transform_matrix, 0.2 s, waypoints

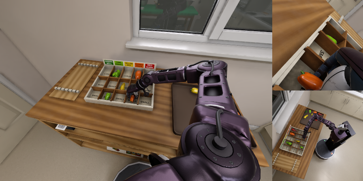R 471 -259 37, 0 0 -100, 69 73 0, 13, tips 13 21 105, 13 56 106, 6 38 52, -8 36 47, -19 35 42. Base. Head -34 49. Camera 115 -47 583, 54 -37 -75, -56 -83 0
matrix: -0.727 0.687 -0.004 0.471 0.687 0.727 0.002 -0.259 0.004 -0.001 -1.000 0.037; gripper: 0.013; thumb: 0.013 0.021 0.105; index: 0.013 0.056 0.106; middle: 0.006 0.038 0.052; ring: -0.008 0.036 0.047; little: -0.019 0.035 0.042
base: 0.000 0.000 0.000
head: -0.600 0.851

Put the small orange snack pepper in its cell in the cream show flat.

matrix: -0.727 0.687 -0.001 0.472 0.687 0.727 0.002 -0.258 0.002 0.000 -1.000 0.029; gripper: 0.000; thumb: 0.015 0.034 0.102; index: 0.015 0.043 0.102; ring: -0.008 0.035 0.047; little: -0.018 0.035 0.042
